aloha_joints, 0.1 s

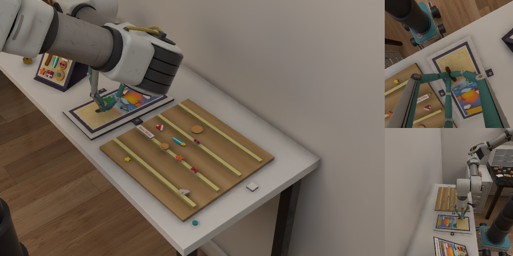R joints 55 7 -95 95 58 -85 54, 400 129 48, -7 -2 -100, 79 60 -7, 4, tips 0 -7 198, 10 6 199, -6 2 198. Torso joints 531. Base. Camera -70 -912 925, 45 62 -65, 81 -59 0
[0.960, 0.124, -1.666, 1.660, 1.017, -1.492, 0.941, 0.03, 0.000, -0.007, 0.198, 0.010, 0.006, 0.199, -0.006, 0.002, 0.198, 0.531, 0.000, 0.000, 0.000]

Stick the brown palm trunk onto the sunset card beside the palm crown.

[0.927, 0.015, -1.679, 1.573, 0.929, -1.483, 1.075, 0.00, 0.000, -0.005, 0.197, 0.006, 0.004, 0.197, -0.005, 0.003, 0.198, 0.531, 0.000, 0.000, 0.000]
